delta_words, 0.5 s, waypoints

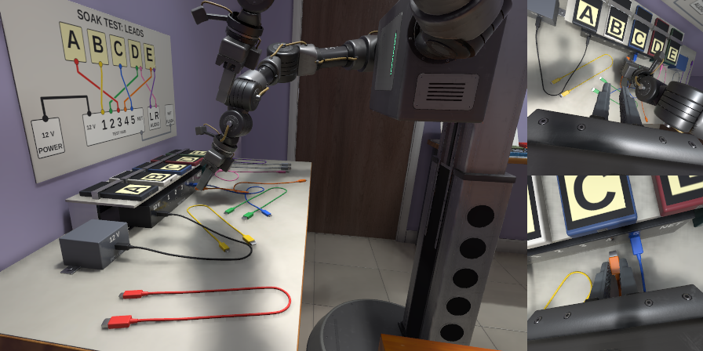R -174 277 827, -49 87 9, 17 0 99, 15. L -85 18 661, -34 88 34, 15 -31 94, 16. Base. Camera 321, 0 29 96, 100 -2 0

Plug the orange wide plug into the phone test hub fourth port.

R left 3 down 5 tipaway 0 close 2 L right 0 B500500500
